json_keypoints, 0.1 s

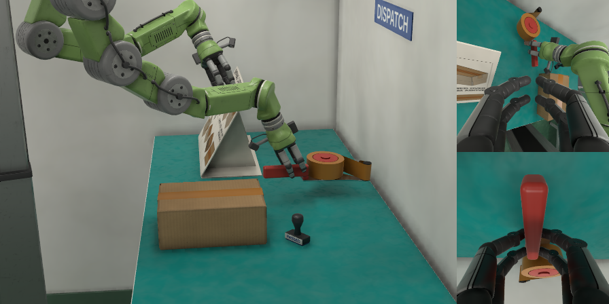R 657 -27 87, 41 -2 -91, 13 99 3, 15, tips 18 -15 145, 18 16 144, -18 15 145, -18 -16 146. L 520 153 299, 25 -57 -78, -19 -82 54, 7, tips 19 11 146, 18 -11 147, -18 -12 147, -18 12 147. Base. Camera -103 -1681 765, 30 90 -32, 94 -33 -2
{"right": {"points": [608.5, -24.4, 197.1, 655.1, -44.5, 86.9, 659.5, -9.6, 88.0], "thumb": [18.0, -15.1, 145.5], "index": [18.4, 16.0, 144.3], "middle": [-18.4, 15.0, 145.3], "ring": [-18.4, -16.4, 145.7]}, "left": {"points": [490.3, 222.4, 392.6, 517.3, 142.6, 306.2, 522.3, 164.3, 291.8], "thumb": [18.6, 11.4, 146.5], "index": [18.4, -11.1, 146.7], "middle": [-18.4, -11.5, 146.5], "ring": [-18.4, 11.7, 146.6]}, "base": [0.0, 0.0, 0.000]}

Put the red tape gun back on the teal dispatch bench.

{"right": {"points": [605.3, -25.3, 173.2, 655.4, -37.5, 64.3, 657.8, -17.2, 65.1], "thumb": [17.7, 8.6, 134.0], "index": [18.9, -22.5, 119.5], "middle": [-17.4, -20.1, 123.3], "ring": [-17.4, 20.9, 123.8]}, "left": {"points": [489.2, 222.3, 392.6, 515.1, 136.9, 309.9, 522.6, 169.9, 288.0], "thumb": [18.6, 20.4, 146.5], "index": [18.4, -20.1, 146.7], "middle": [-18.4, -20.5, 146.5], "ring": [-18.4, 19.7, 146.5]}}
